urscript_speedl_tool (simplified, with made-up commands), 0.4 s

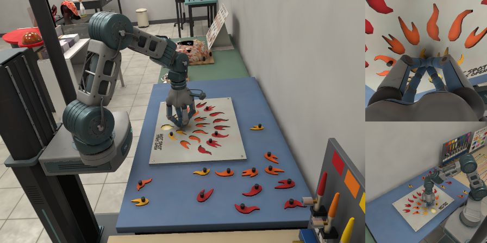R -55 610 963, 0 100 0, -95 0 -32, 6, tips 0 -11 157, 13 0 157, 0 14 157, -12 0 157. Base. Camera 642, -5 53 85, 100 9 0

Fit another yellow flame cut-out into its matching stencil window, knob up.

speedl(in_tool([0.000, 0.000, 0.000, 0.00, 0.00, 0.00]), a=5)
rq_move(238)
set_thumb([0.000, -0.033, 0.013])
set_index([0.050, 0.000, 0.023])
set_middle([0.000, 0.048, 0.023])
set_ring([-0.045, 0.000, 0.021])
set_base([0.000, 0.000, 0.000])
